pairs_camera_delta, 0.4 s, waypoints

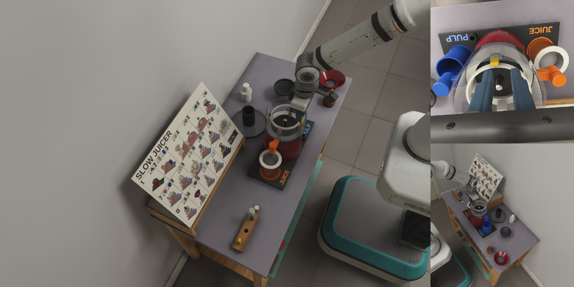R 293 -97 1085, 12 53 84, -48 77 -42, 21. Camera 1177, -12 -53 -84

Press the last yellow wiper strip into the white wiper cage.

position x=-81 y=+129 z=-42 rotation rx=+0.0 ry=+0.1 rz=+0.0 grip=+7
